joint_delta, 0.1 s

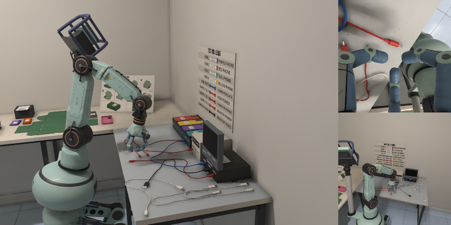R joints 31 -7 123 1 66 154, 242 -156 63, -24 3 -97, -97 9 24, 25, tips 0 -20 133, 18 11 132, -18 10 133. Torso joints 74. Base. Camera 89 -1595 710, 22 93 -30, 97 -24 -2

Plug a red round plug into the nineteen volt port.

R500500500500500500492t500515499i500500500m499500500
